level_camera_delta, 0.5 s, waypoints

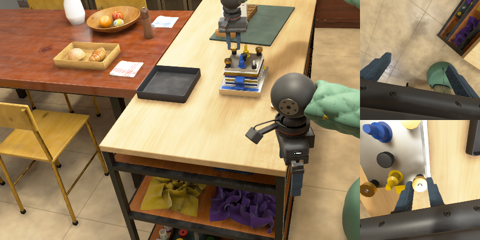R 125 783 1501, 0 100 0, -97 0 23, 27. L 165 667 648, 0 100 0, 0 0 100, 110. Base. Camera 927, -8 60 80, 99 13 0

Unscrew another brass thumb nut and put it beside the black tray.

R500500500500468500513 L500500500500500500500 B500500500
